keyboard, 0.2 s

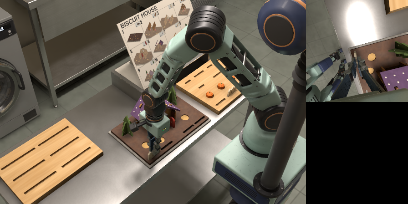R 4 1133 905, -1 100 1, -69 -2 72, 7. Base. Camera 1196, 0 70 71, 100 0 0

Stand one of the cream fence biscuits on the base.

> f2
